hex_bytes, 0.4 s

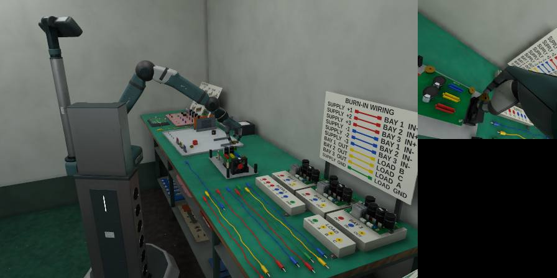R 119 553 1545, 0 100 0, 100 0 6, 10, tips 15 28 124, 15 63 126, 6 44 68. Base. Camera 1527, -1 33 94, 100 3 0

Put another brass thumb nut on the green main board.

8087FF802800800800FFF80080080080080080080080080033A7A79E6
